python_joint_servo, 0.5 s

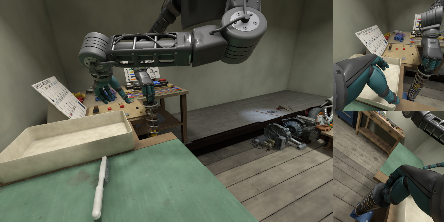R joints 37 40 -78 112 61 -49 -29, 321 -14 968, 0 0 -100, -3 100 0, 15, tips 11 28 124, 23 56 125, 7 59 126, -10 41 64. L joints 28 32 -35 84 84 -75 -29, 480 129 1032, -43 -25 -87, -51 86 0, 91, tips 15 6 124, 21 -99 125, 4 -100 125, -13 -99 121. Torso joints 571. Base. Camera 517 737 1182, -33 -88 -35, -93 37 -7
right.servo_j([0.638, 0.704, -1.369, 1.947, 1.071, -0.850, -0.509])
right.gripper.move(0.015)
right.move_thumb(0.011, 0.028, 0.124)
right.move_index(0.023, 0.056, 0.125)
right.move_middle(0.007, 0.059, 0.126)
right.move_ring(-0.010, 0.041, 0.064)
left.servo_j([0.483, 0.563, -0.610, 1.470, 1.470, -1.314, -0.508])
left.gripper.move(0.091)
left.move_thumb(0.015, 0.006, 0.124)
left.move_index(0.021, -0.099, 0.125)
left.move_middle(0.004, -0.100, 0.125)
left.move_ring(-0.013, -0.099, 0.121)
torso.move(0.571)
base.move(0.000, 0.000, 0.000)

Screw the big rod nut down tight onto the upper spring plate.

right.servo_j([0.150, 0.583, -1.096, 2.117, 0.014, -1.117, 0.654])
right.gripper.move(0.000)
right.move_thumb(0.020, 0.044, 0.120)
right.move_index(0.023, 0.050, 0.123)
right.move_middle(0.006, 0.050, 0.122)
right.move_ring(-0.010, 0.041, 0.062)
left.servo_j([0.480, 0.568, -0.609, 1.476, 1.471, -1.315, -0.506])
left.move_index(0.021, -0.100, 0.125)
left.move_ring(-0.013, -0.099, 0.122)
